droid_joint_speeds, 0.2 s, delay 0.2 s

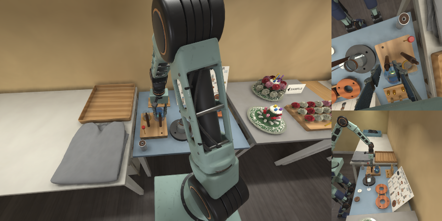R joints -25 30 -10 111 8 40 12, 466 129 175, -1 0 -100, 4 100 0, 42. Torso joints 350. Base. Camera -3 129 762, 64 -5 -76, -8 -100 0

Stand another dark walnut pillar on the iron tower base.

[0.00, 0.03, 0.01, 0.00, 0.01, -0.03, 0.00, 0.70, 0.000, 0.000, 0.000, 0.00]
